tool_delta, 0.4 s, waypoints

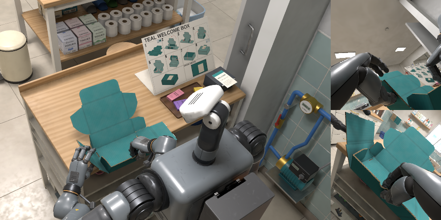R 13 1300 935, -11 99 7, -72 -12 69, 0, tips 17 40 123, 24 55 124, 6 52 124, -13 48 120. L -163 1226 860, 28 37 89, 6 91 -40, 56, tips 16 -10 123, 27 -82 125, 6 -82 125, -16 -83 121. Base. Camera 1357, 8 73 68, 99 -10 0

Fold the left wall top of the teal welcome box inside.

R500500501501500500500t505533482i498477488m500490495r501494497 L540475538495518501497t501496500i500500500m500500500r500500500 B500500500
